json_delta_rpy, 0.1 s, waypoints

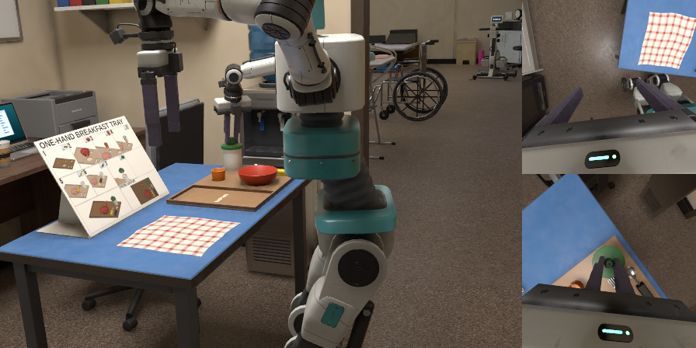R 392 -596 885, 13 -23 -97, -87 -49 0, 22. L 348 366 1108, 0 0 -100, 0 -100 0, 128. Base. Camera -1 1502 1331, 13 -96 -26, -99 -12 -4

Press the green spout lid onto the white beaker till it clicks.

{"right": {"position": {"x": -0.1, "y": -0.1, "z": -15.2}, "rotation": {"roll": 0.3, "pitch": 0.2, "yaw": 0.2}, "grip": 0.00}}
